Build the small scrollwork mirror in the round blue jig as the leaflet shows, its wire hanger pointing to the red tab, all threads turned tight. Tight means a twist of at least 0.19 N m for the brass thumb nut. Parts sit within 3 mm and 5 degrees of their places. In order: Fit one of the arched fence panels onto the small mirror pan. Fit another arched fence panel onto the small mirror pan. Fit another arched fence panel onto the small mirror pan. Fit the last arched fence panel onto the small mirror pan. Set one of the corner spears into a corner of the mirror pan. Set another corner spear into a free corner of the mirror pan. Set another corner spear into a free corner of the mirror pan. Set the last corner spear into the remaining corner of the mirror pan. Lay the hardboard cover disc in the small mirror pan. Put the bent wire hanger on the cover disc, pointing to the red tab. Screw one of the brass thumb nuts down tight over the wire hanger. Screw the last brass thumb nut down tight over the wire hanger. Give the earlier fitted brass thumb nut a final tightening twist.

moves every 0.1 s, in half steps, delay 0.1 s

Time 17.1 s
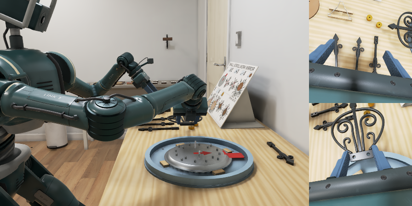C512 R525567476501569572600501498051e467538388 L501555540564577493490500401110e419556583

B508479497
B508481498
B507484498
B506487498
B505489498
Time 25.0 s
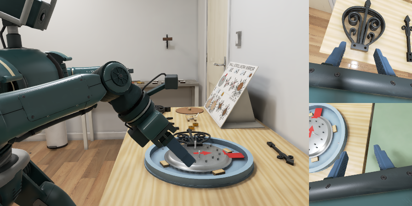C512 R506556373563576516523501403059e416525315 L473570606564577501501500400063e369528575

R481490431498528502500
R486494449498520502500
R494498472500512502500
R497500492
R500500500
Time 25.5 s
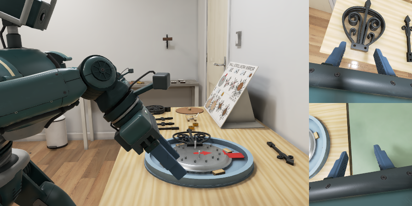C512 R503554361564577505507501400059e409523313 L473570606564577501501500400063e369528575

hold
L502502500
L508512499
L516524499
L520536497500502500500
L522540498
L518536499
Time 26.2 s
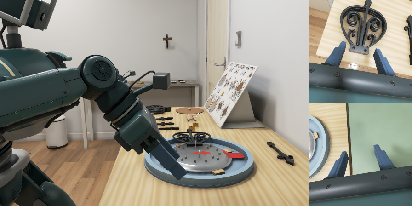C512 R503554361564577505507501400059e409523313 L478577606564577500500500400063e373528577

L508528499
L502518500
L500508500
hold
hold
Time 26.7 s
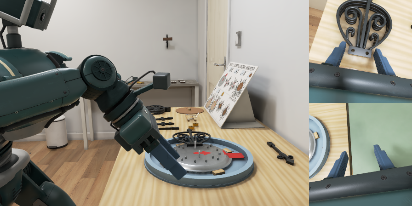C512 R503554361564577505507501400059e409523313 L479582606564577500500500400063e375528577

L500500500500500500460
L500500500500500500460
L500500500500500500460
L500500500500500500460
L500500500500500500490
L500500500500500500490
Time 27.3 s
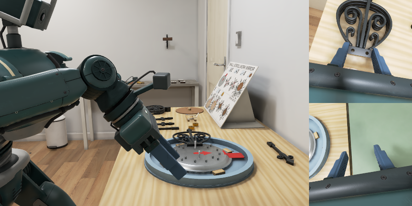C512 R503554361564577505507501400059e409523313 L479582606564577500500500400051e375528577

L500500500500500500490
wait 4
L502476496e496504498
L505452488e496504498
L515440463
L528440436
L534460415
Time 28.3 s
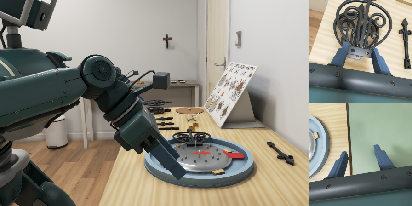C512 R503554361564577505507501400059e409523313 L482570598564577501501500400051e374527577

L537480405e521496507
L541494403500502500500
L541498401
L539500401
L539500401
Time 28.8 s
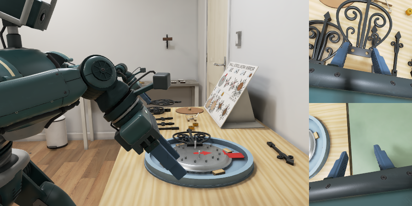C512 R503554361564577505507501400059e409524313 L493567571564577500500501400051e383524580

L541500401498502500500
L541500403
L539500401
L539500401
L541500401
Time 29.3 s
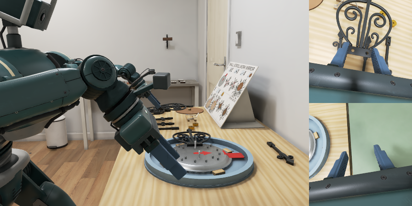C512 R503554361564577505507501400059e409524313 L504567544564577499499500400051e403523582

L541500401
Re500500498 L539500403500502498500e601490481
L539500403
L539498403
L539502401
